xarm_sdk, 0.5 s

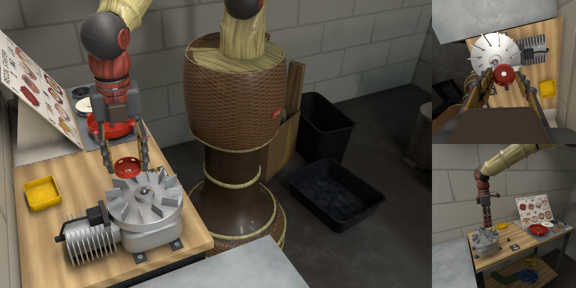R 253 -715 190, 0 1 -100, -57 -82 0, 55. Base. Camera 831 -1110 718, -52 62 -58, 77 64 0
arm.set_servo_cartesian([252.8, -715.1, 190.3, -179.8, 0.4, -34.6])
arm.set_gripper_position(355)
base.move(0.0, 0.0, 0.0)

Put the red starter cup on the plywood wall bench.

arm.set_servo_cartesian([174.6, -733.0, 190.4, -180.1, 0.8, -72.1])
arm.set_gripper_position(301)
